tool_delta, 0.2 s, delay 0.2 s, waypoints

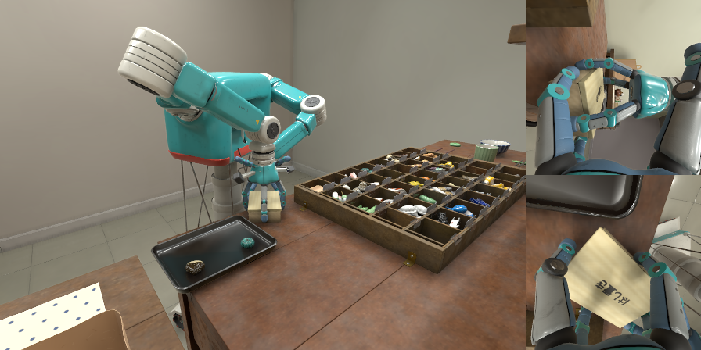R -5 350 691, 0 100 1, 0 -1 100, 126, tips 0 -70 123, 46 0 128, 0 70 123, -47 0 128. L -5 305 734, 1 4 -100, 71 -71 -2, 126, tips 0 98 105, 66 0 124, 0 -66 124, -102 0 102. Camera 373, -1 35 94, 100 3 0

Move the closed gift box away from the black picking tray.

R499500495500501500500t500500500i492500500m500500500r509500500 L498502478501499500500t500500500i501500500m500499500r501500500
